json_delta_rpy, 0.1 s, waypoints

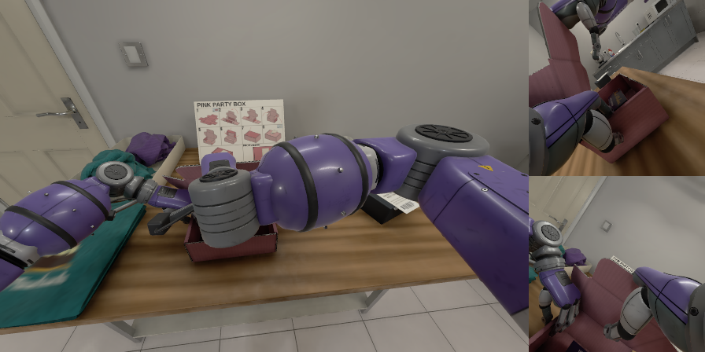R 519 55 203, 49 8 -87, 86 12 50, 52, tips 15 14 124, 21 82 126, 4 80 126, -12 79 122. L 553 146 50, 3 -28 -96, 8 96 -28, 3, tips 15 -40 123, 21 -58 125, 7 -57 126, -12 -57 122. Base. Camera 189 -11 463, 80 -11 -58, -13 -99 0

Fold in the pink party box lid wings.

{"right": {"position": {"x": -9.0, "y": -0.6, "z": 18.2}, "rotation": {"roll": -0.8, "pitch": 2.2, "yaw": 0.3}, "grip": 0.40, "thumb": {"thumb_x": 0.1, "thumb_y": 0.0, "thumb_z": 0.0}, "index": {"index_x": -1.1, "index_y": -17.4, "index_z": -2.5}, "middle": {"middle_x": 0.0, "middle_y": -8.0, "middle_z": -1.1}, "ring": {"ring_x": 0.1, "ring_y": -0.4, "ring_z": -0.4}}, "left": {"position": {"x": 1.3, "y": -1.8, "z": -5.3}, "rotation": {"roll": 0.4, "pitch": 3.3, "yaw": 0.4}, "grip": 0.00, "thumb": {"thumb_x": 6.5, "thumb_y": -38.9, "thumb_z": -22.9}, "index": {"index_x": -1.1, "index_y": 26.4, "index_z": -13.2}, "middle": {"middle_x": -1.4, "middle_y": 16.0, "middle_z": -7.9}, "ring": {"ring_x": 0.9, "ring_y": 8.4, "ring_z": -3.3}}, "base": {"forward": 0.4, "left": 0.0, "turn_left": 0.0}}
